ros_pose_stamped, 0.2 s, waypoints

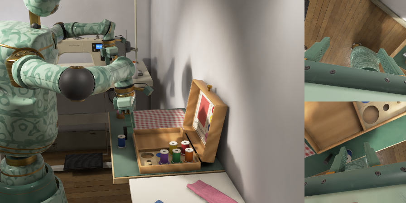R 438 -253 96, 14 -4 -99, -22 -98 1, 40. L 407 391 145, 9 3 -99, 29 -96 -1, 110. Base. Camera 327 -1482 619, 14 93 -33, 99 -15 0
right_pose: {position: {x: 0.4382, y: -0.2532, z: 0.0956}, orientation: {x: 0.992, y: -0.109, z: 0.070, w: 0.011}}
right_gripper: {position: 0.0396}
left_pose: {position: {x: 0.4065, y: 0.3913, z: 0.1450}, orientation: {x: -0.988, y: -0.147, z: -0.049, w: 0.010}}
left_gripper: {position: 0.1100}
base: {forward: 0.0000, left: 0.0000, turn_left: 0.000}

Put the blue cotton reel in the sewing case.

right_pose: {position: {x: 0.4162, y: -0.2221, z: 0.0912}, orientation: {x: 0.992, y: -0.108, z: 0.067, w: 0.008}}
left_pose: {position: {x: 0.4066, y: 0.3915, z: 0.1449}, orientation: {x: -0.988, y: -0.147, z: -0.049, w: 0.010}}
